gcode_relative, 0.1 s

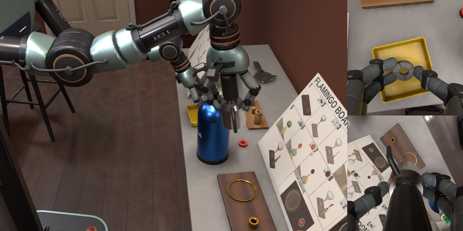R 719 -144 344, 15 2 -99, -94 32 -14, 45, tips 0 -31 145, 12 31 146, -12 31 146. L 622 258 75, 45 2 -89, 4 -100 -1, 22, tips 0 20 145, 12 -19 146, -12 -19 146. Base. Camera 702 -837 815, -14 80 -59, 99 15 -3

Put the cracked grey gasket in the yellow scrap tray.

T1 G91 G1 X0.0 Y0.0 Z0.0 A0.0 B0.0 C0.0 S29.8
T2 G91 G1 X0.6 Y-0.4 Z-7.5 A0.0 B0.0 C0.0 S6.6
